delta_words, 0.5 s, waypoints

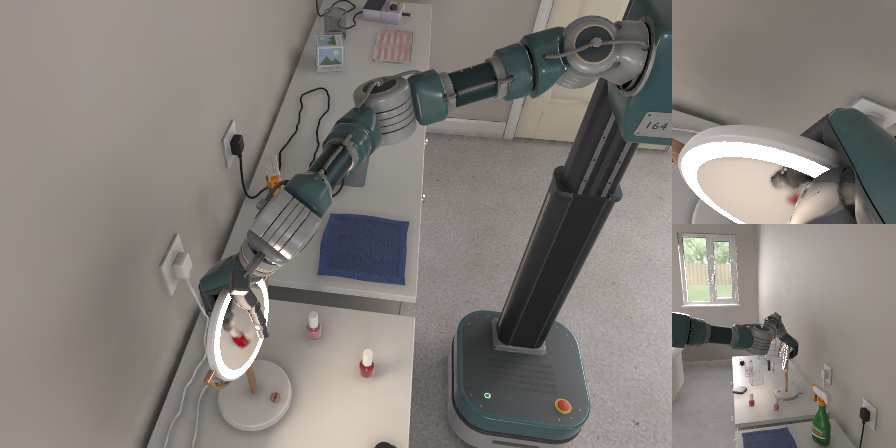R -160 703 469, 4 97 -23, -94 12 33, 38, tips 15 -6 124, 21 48 121, 5 47 118, -11 47 115, -24 51 106. Camera 932, 0 71 70, 100 0 0

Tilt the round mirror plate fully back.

R down 10 near 1 tipnear 6 tipright 17 close 6t500500500i499495496m500494497r500493497l501498499
